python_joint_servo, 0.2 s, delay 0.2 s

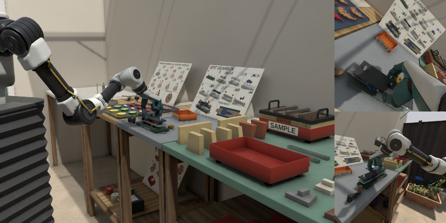R joints 27 12 87 -9 -82 33, 562 -369 58, 0 0 -100, 80 -59 0, 39, tips 15 19 124, 24 73 125, 6 73 125, -9 40 60, -21 40 54. Torso joints 377. Base. Camera -785 -1014 386, 90 38 -20, 38 -92 -1
arm.servo_j([0.479, 0.207, 1.517, -0.162, -1.431, 0.573])
arm.gripper.move(0.039)
arm.move_thumb(0.015, 0.019, 0.124)
arm.move_index(0.024, 0.073, 0.125)
arm.move_middle(0.006, 0.073, 0.125)
arm.move_ring(-0.009, 0.040, 0.060)
arm.move_little(-0.021, 0.040, 0.054)
torso.move(0.377)
base.move(0.000, 0.000, 0.000)

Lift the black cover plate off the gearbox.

arm.servo_j([0.484, 0.208, 1.533, -0.161, -1.450, 0.569])
arm.gripper.move(0.024)
arm.move_thumb(0.016, 0.035, 0.121)
arm.move_index(0.023, 0.063, 0.123)
arm.move_middle(0.006, 0.065, 0.123)
arm.move_ring(-0.009, 0.041, 0.057)
arm.move_little(-0.021, 0.041, 0.052)
